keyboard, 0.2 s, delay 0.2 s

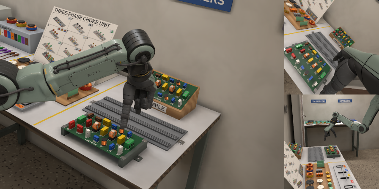R 26 485 818, -6 98 -16, 32 17 93, 82, tips 19 -12 148, 19 125 148, 8 53 90, -14 48 80. Base. Camera 628, 5 45 89, 99 -12 0

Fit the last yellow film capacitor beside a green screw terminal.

esc
